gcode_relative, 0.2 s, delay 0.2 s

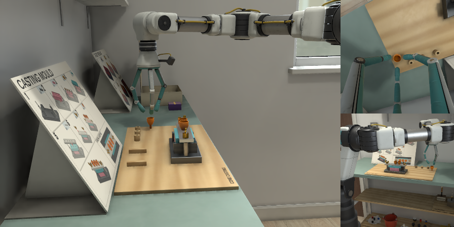R 630 -351 78, 0 0 -100, 71 71 0, 38, tips 0 -25 199, 22 13 199, -22 13 199. Base. Camera 473 851 334, 7 -97 -22, -100 -7 -2

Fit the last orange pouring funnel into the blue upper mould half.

G91 G1 X0.6 Y0.0 Z-10.0 A0.3 B-0.3 C0.0 S38.0
